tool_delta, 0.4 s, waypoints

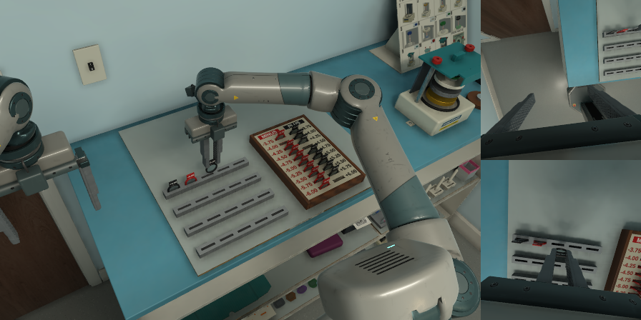R -40 823 739, 0 100 0, 86 0 51, 23. L -294 590 383, 0 100 0, 85 0 52, 128. Base. Camera 917, 4 74 67, 100 -5 0

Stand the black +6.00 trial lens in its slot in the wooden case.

R411644461500500500477 L500502499 B500500500
